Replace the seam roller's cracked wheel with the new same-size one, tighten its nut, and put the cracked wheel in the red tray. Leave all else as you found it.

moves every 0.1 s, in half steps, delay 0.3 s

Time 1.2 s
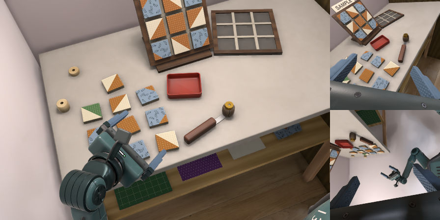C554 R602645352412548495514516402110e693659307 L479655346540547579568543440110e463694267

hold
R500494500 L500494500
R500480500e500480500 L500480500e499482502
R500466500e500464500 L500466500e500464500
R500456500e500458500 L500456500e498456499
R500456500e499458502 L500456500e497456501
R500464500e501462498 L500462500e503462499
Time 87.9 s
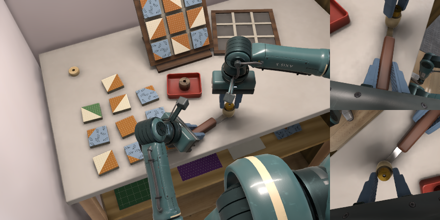C554 R534697394500600500401500484032e608644377 L512704376557571541559500419023e495695286

R500500500502392500500
R500500500500390500500e500496500
R500500500500390500500
R498500498500390500500
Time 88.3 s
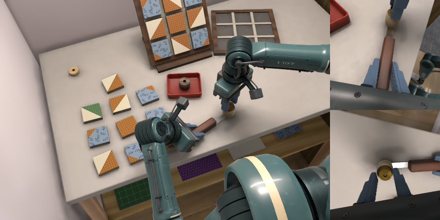C554 R534697394500600500437500422032e608642378 L512704376557571541559500419023e495695286

R498500500500390500500
R500500500500392500500
R500500500500392502500
R500500500500390502500
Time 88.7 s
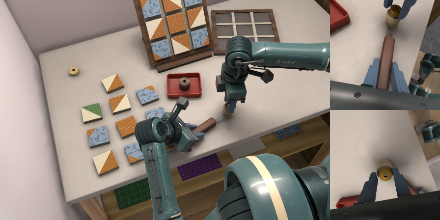C554 R534697394500600500527500404032e608639379 L512704376557571541559500419023e495694286

R500500500500390500500
R500500500502392500500
R500500500502392500500
R500500500500390500500
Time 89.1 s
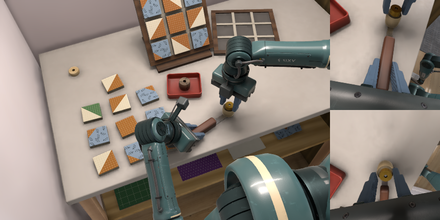C554 R534697394500600500584500446032e608638379 L512704376557571541559500419023e495694286

R500500500500390500500
R500500498500398500500
R500500498500438500500
R500500500
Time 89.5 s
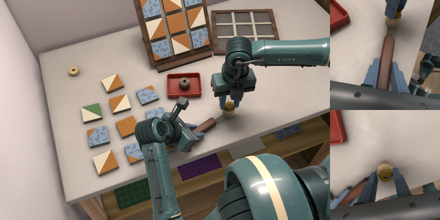C554 R534697394500600500593500537032e608635380 L512704376557571541559500419023e495694286

R500500502500498500500
R500500502500500500468
hold
hold
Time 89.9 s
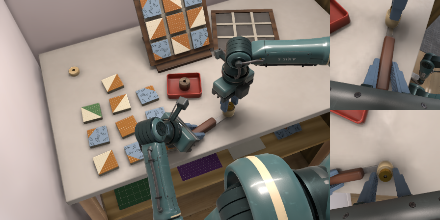C554 R534697394500600500579500561032e608635380 L512704376557571541559500419023e495694286

hold
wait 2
R500500498500546500500e504510499
R500500498500592500500
R500500500500606500500
